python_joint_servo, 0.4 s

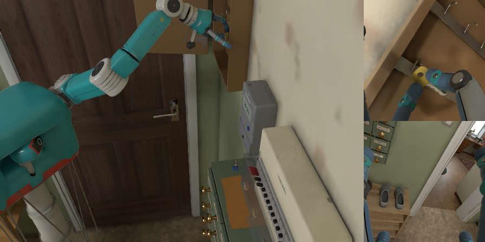R joints -30 45 24 142 82 -34 87, 351 -347 29, 85 49 -17, 42 -84 -34, 126, tips 0 -73 123, 72 0 123, 0 72 123, -72 0 123. L joints 118 20 79 70 92 72 149, 495 631 402, 51 66 -55, -47 -33 -82, 9, tips 0 11 124, 79 0 120, 0 -12 124, -85 0 118. Torso joints 681. Camera 1070 -272 924, -50 57 -65, 78 62 -5
right.servo_j([-0.520, 0.783, 0.427, 2.475, 1.439, -0.598, 1.518])
right.gripper.move(0.126)
right.move_thumb(0.000, -0.073, 0.123)
right.move_index(0.072, 0.000, 0.123)
right.move_middle(0.000, 0.072, 0.123)
right.move_ring(-0.072, 0.000, 0.123)
left.servo_j([2.061, 0.348, 1.378, 1.219, 1.601, 1.255, 2.592])
left.gripper.move(0.009)
left.move_thumb(0.000, 0.011, 0.124)
left.move_index(0.079, 0.000, 0.120)
left.move_middle(0.000, -0.012, 0.124)
left.move_ring(-0.085, 0.000, 0.118)
torso.move(0.681)

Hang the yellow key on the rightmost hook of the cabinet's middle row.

left.servo_j([2.033, 0.371, 1.397, 1.192, 1.622, 1.227, 2.601])
left.gripper.move(0.000)
left.move_thumb(0.000, 0.004, 0.120)
left.move_middle(0.000, -0.002, 0.118)
left.move_ring(-0.087, 0.000, 0.116)
